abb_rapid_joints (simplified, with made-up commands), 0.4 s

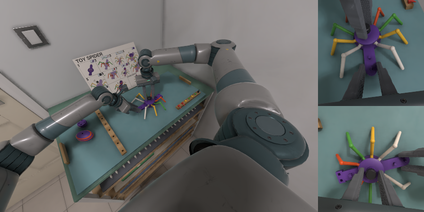R joints 86 57 -93 110 -94 85 -106, 560 -330 868, 0 0 -100, 34 94 0, 36. L joints 69 6 -83 92 71 -60 -4, 553 -230 833, 3 -57 -82, -100 -6 0, 29. Torso joints 664. Base. Head -39 49. Camera 116 -51 1386, 51 -41 -76, -63 -78 0
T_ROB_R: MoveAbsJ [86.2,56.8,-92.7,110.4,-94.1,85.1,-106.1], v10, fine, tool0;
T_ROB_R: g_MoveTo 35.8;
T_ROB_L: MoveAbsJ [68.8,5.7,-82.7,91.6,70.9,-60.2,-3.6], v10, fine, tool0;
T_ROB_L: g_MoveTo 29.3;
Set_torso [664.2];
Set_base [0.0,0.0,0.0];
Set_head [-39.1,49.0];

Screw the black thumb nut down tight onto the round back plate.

T_ROB_R: MoveAbsJ [88.1,56.9,-94.9,110.6,-93.7,84.2,-158.4], v30, fine, tool0;
T_ROB_L: MoveAbsJ [69.0,5.7,-82.6,91.8,70.9,-60.3,-3.4], v10, fine, tool0;
T_ROB_L: g_MoveTo 19.2;
Set_torso [661.1];
Set_head [-38.9,49.0];
